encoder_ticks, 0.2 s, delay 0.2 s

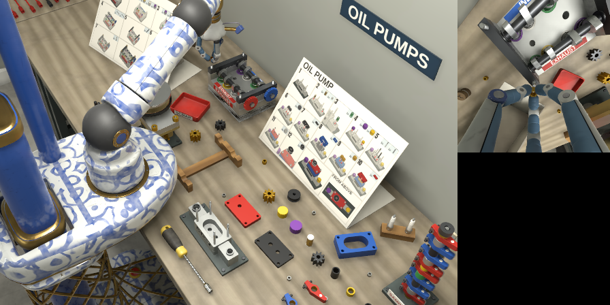R joints -13 61 41 66 -38 67 -148, 553 325 145, -1 0 -100, -93 -37 1, 7, tips 0 -12 146, 10 5 146, -10 6 146. Torso joints 583. Base. Camera -187 -869 1236, 38 55 -74, 83 -56 1
1901,2744,2512,2795,1612,2806,362,7,0,-12,146,10,5,146,-10,6,146,583,0,0,2048

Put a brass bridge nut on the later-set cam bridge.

1903,2745,2515,2800,1607,2803,344,0,0,0,140,-6,-4,136,5,-3,136,583,0,0,2048
